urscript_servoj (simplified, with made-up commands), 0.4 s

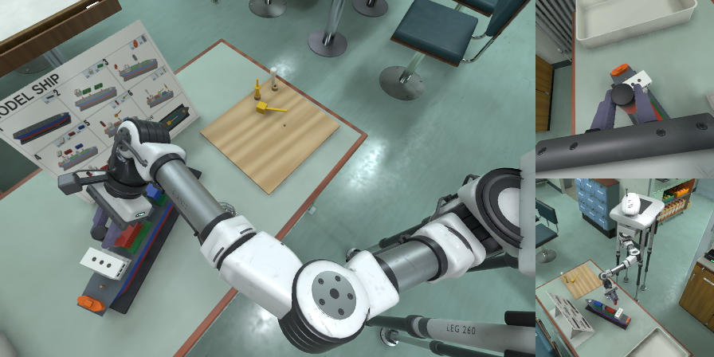R joints -51 109 99 78 118 91 -97, 880 276 1099, 25 70 -67, 94 -34 0, 27. Torso joints 672. Base. Camera 556 268 1625, 13 -40 -91, -92 -38 3
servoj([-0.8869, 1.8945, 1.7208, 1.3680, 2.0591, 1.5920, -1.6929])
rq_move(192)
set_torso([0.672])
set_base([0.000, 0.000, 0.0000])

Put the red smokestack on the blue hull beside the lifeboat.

servoj([-0.6920, 1.8143, 1.8036, 0.8119, 2.0807, 1.5939, -1.5899])
rq_move(221)
set_base([0.000, 0.000, -0.0001])
